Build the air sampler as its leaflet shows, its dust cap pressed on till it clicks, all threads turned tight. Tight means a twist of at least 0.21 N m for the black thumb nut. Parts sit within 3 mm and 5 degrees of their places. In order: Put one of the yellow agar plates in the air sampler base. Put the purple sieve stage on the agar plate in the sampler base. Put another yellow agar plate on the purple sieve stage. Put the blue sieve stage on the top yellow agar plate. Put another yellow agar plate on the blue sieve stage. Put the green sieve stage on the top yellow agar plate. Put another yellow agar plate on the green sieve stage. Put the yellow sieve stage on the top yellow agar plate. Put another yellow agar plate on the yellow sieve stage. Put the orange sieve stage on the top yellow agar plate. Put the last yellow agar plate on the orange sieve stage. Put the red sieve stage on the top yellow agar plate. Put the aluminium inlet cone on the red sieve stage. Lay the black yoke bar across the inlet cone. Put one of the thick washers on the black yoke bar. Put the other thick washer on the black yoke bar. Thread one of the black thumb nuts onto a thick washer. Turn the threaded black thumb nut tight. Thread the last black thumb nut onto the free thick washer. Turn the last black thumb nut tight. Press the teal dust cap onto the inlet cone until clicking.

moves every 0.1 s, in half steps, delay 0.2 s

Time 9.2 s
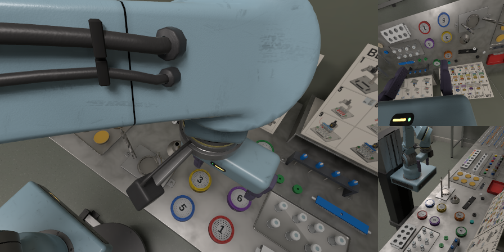C559 R508574277500600500416500554072e432515249

hold
B500495500
B500484500
B500469500
B501456501
B501448501
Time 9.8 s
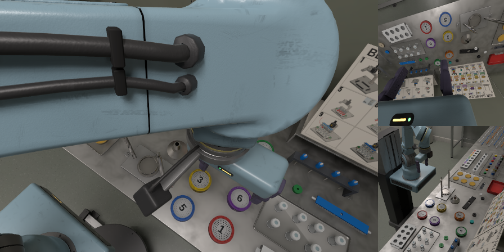C559 R510574276500600500416500554072e434515248

B500447501
B500451500
B500458500
B500470500
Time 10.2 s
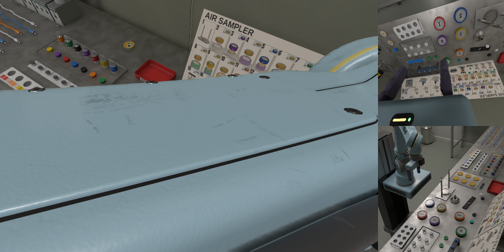C559 R530574263500600500416500554072e452515236

B500486501
hold
hold
hold
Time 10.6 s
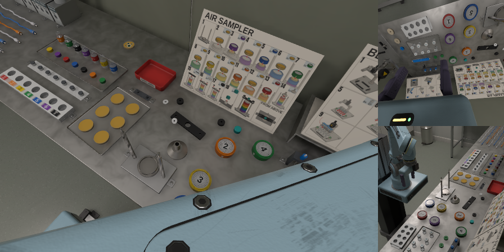C559 R540574257499600500416500554072e464515229

hold
hold
R487506510500502500492
R471512523500506500500
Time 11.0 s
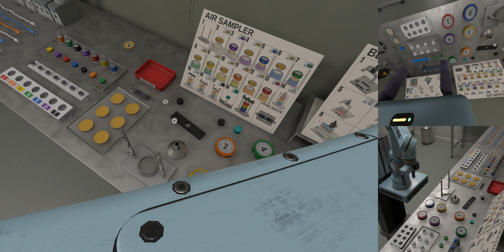C559 R539574257500600500416500554072e463515229

R448520539500510500500
R431528550500514500500
R422532557502514500500
R420534559502514500500
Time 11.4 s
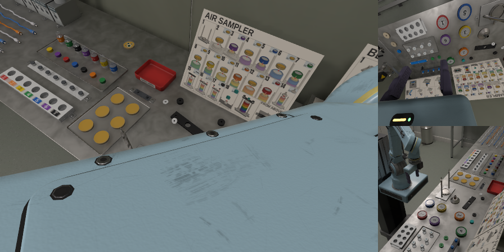C559 R531577264500600500419500559064e459514228

R418534560500516500500
R418532560500516500500
R419534562500516500500
R419534562500516500500
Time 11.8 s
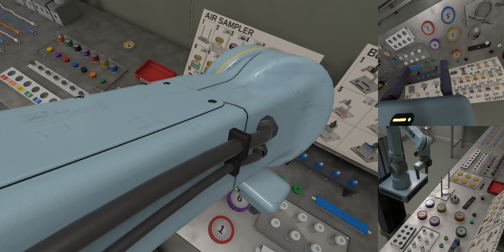C559 R513585277500600500427500568064e453513226

R420532559500516502500
R418534560500516502500
R418534560500516500500
R418534560500516500500
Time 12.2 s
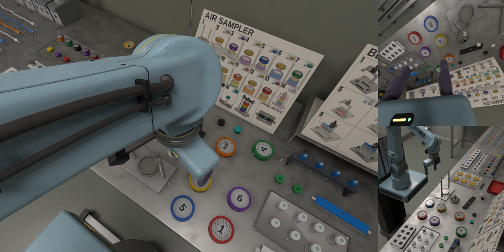C559 R496592290500600500436500577064e450513227

R420534559500516500500
R420538559500516502500
R420540557500516502500
R420540557502516500500
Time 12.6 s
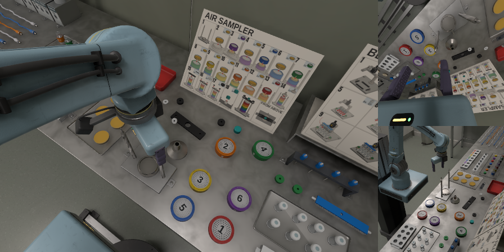C559 R478600303500600499445501584064e451514233

R422542557502516500500
R424544557500516502500
R426548557500514502500
R426552555500514500500
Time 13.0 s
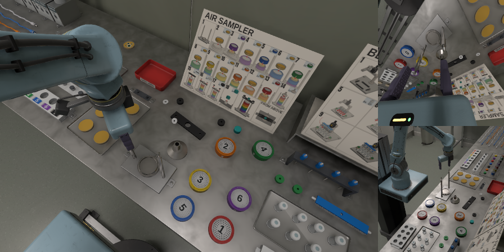C559 R463608315501600500455500589064e452516244

R429554552500514500500
R431558552502514500500
R433566549502514500500
R437572547500512500500
